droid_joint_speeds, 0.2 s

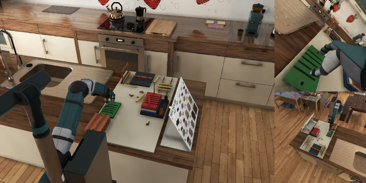R joints 90 49 82 11 3, 74 -690 74, 3 -2 -100, -5 -100 1, 72, tips 16 3 124, 21 90 126, 4 90 125. Torso joints 719. Base. Camera -505 636 1227, 22 -78 -59, -97 -25 -2

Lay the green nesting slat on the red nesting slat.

[0.00, 0.02, -0.03, 0.04, 0.00, 0.26, 0.000, 0.000, 0.000, 0.000, 0.000, 0.000, 0.000, 0.000, 0.000, 0.000, 0.000, 0.000, 0.00]
